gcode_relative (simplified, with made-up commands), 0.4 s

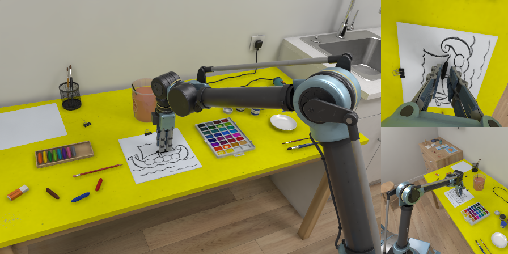R 535 706 44, -1 0 -100, -78 -63 1, 22. Camera -344 322 861, 76 25 -61, 36 -93 8

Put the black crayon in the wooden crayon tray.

G91 G1 X-0.7 Y0.1 Z-16.1
